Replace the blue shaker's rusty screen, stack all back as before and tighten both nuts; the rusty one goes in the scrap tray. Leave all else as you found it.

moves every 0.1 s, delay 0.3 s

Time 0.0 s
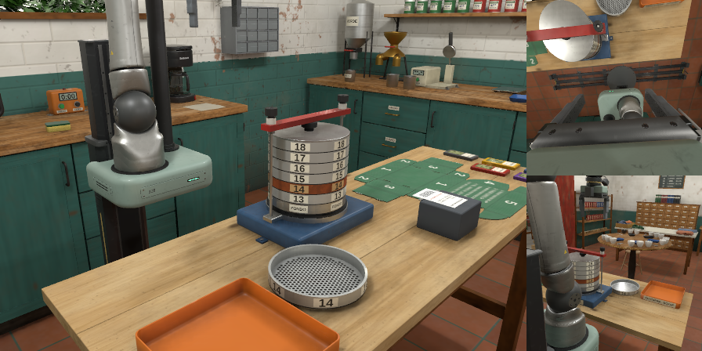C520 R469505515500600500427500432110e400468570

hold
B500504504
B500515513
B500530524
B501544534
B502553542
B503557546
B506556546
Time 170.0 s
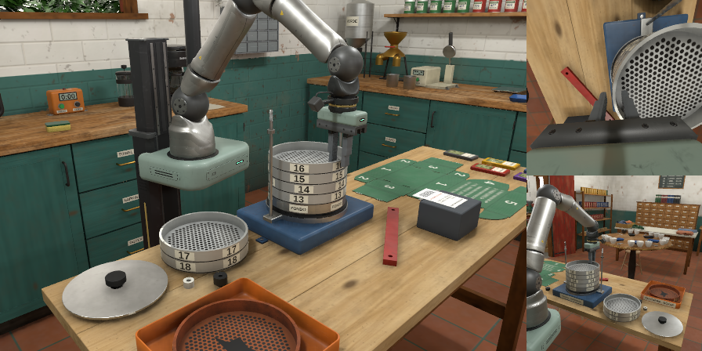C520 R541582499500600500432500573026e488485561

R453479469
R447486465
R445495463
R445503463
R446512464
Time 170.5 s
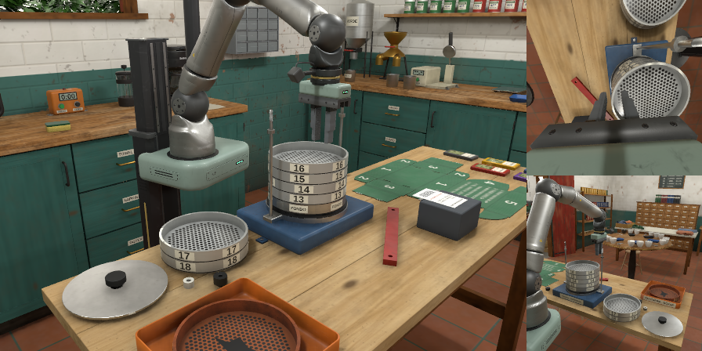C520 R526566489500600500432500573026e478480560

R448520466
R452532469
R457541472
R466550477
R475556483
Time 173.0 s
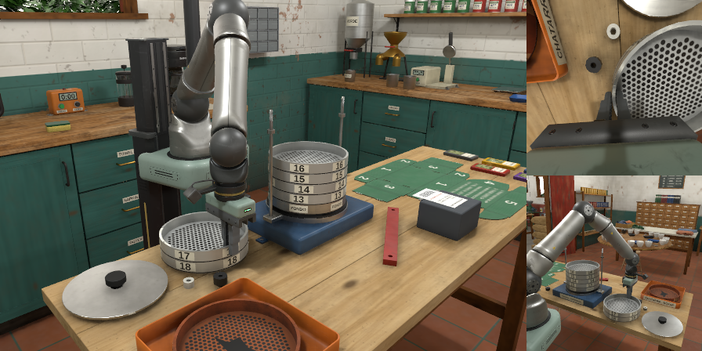C520 R478619458500600500432500573005e475500525

R500485499
R500471500
R500457501
R500444501
R500436500
R500432499
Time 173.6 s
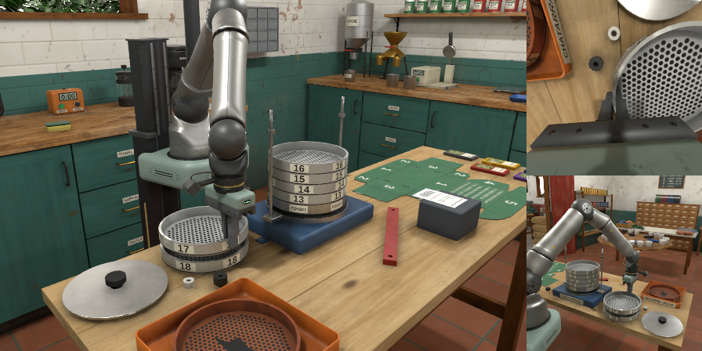C520 R479613457500600499432501573005e474497528

R500431500
R501431501
R502432501
R508434505
R515436510
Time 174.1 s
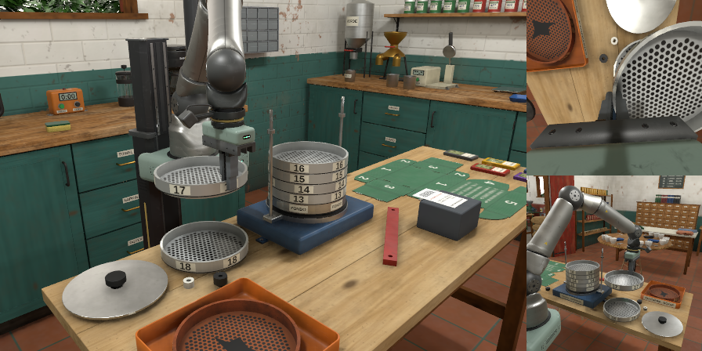C520 R479578458500600500432500573005e469485541

R525441517
R535450523
R545463529
R552475534
R555488536
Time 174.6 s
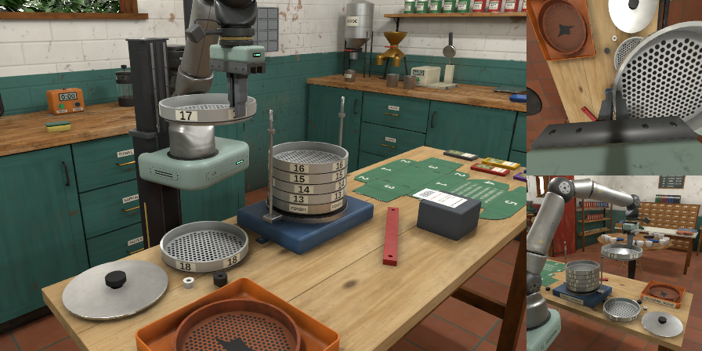C520 R485543462500600500432500573005e465479550

R556497537
R556506537
R555512537
R551518534
R544521530
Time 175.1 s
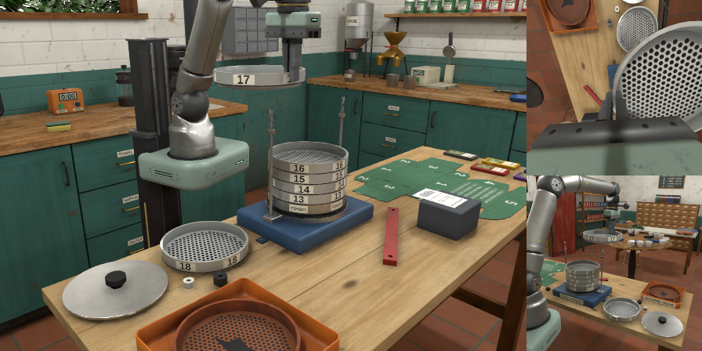C520 R513531480500600499432501574005e470477560

R531524521
R519527513
R508536506
R502546502
R499548500
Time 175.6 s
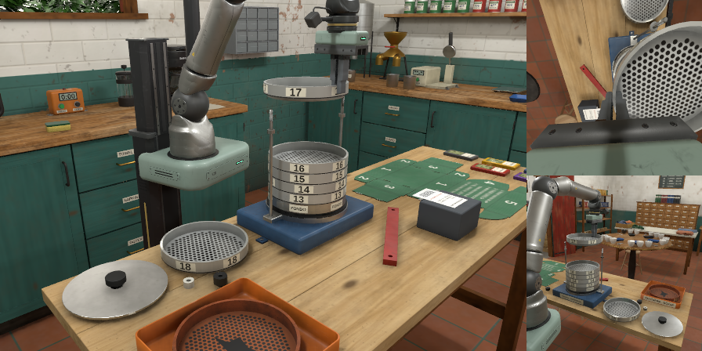C520 R539542497500600499432501573005e478479564

R499543500
R499530501
R499517501
R499507500
R499501500
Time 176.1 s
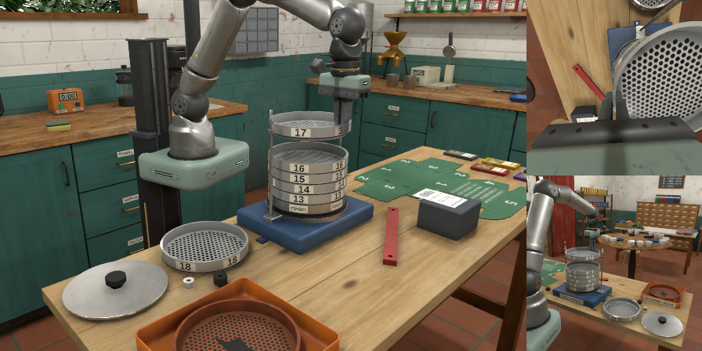C520 R542565498501600499432501573005e483481563

hold
hold
hold
R499505501
R499511501
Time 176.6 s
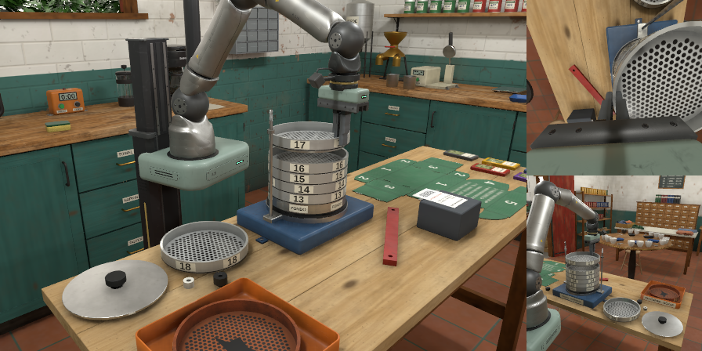C520 R541570498500600499432501573005e484482562

R499514501
R500514501
R500511501502500501500
R499508500
R499503500
hold
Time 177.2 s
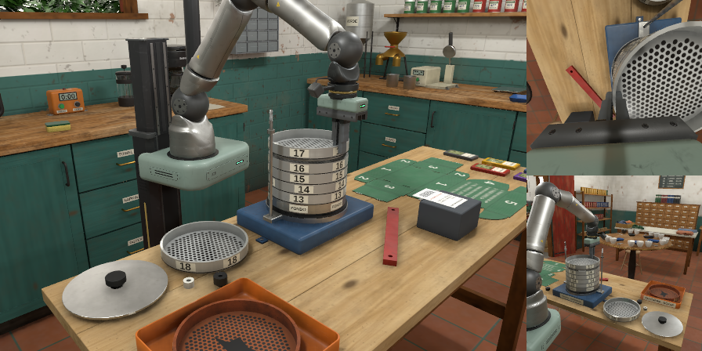C520 R541576499500600499432501573005e486483562

hold
R500501501500500500521
hold
hold
hold
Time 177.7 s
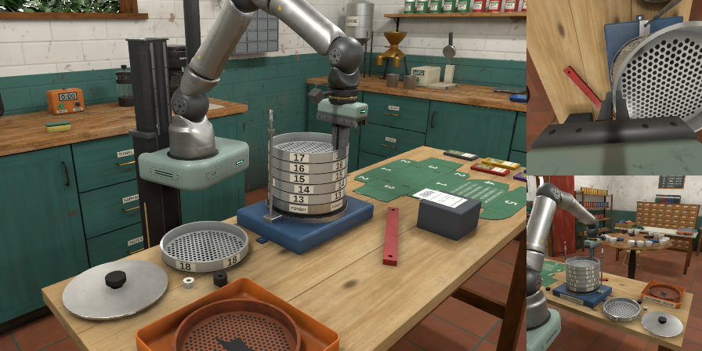C520 R541578499500600500432500573005e486484561

R499499499
R500494499
R500486500
R498478499
R493473496
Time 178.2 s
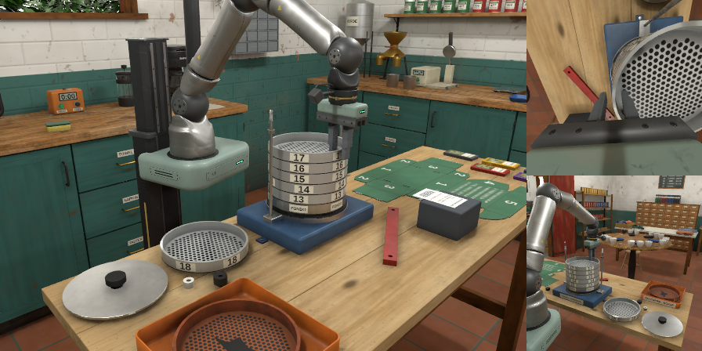C520 R541578499500600500432500573026e486484561

R481475487
R468481478
R456487471
R450492467
R448497466
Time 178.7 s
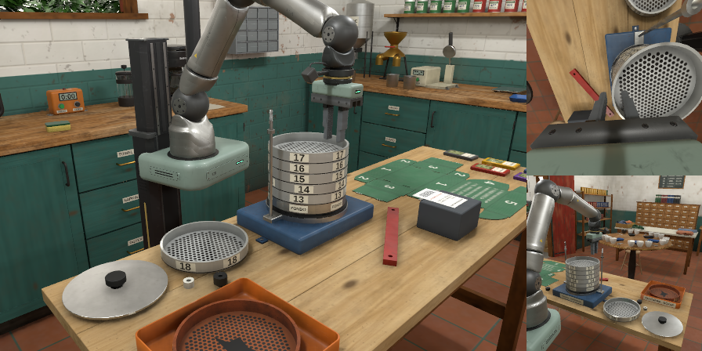C520 R535566495500600500432500573026e482481562

R448503465
R449510466
R450517467
R454526469
R457534471
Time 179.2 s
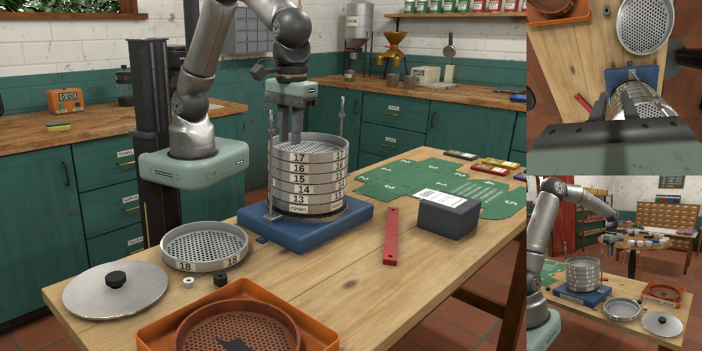C520 R507564477500600500432500573026e473479556

R464543476
R470550480
R479556486
R486558491
R493554496
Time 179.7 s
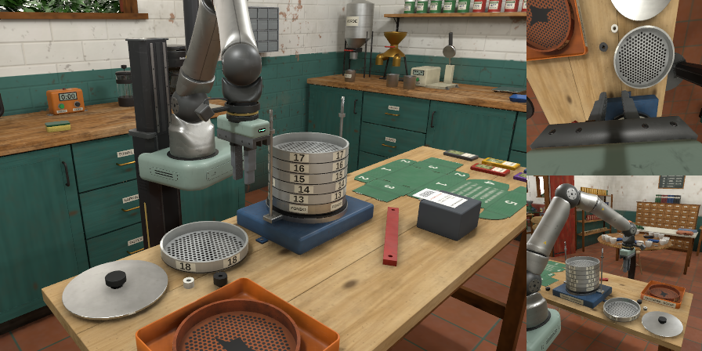C520 R484583461500600501432499573026e470484543

R497547498
R499533499
R500519500
R500508501
hold
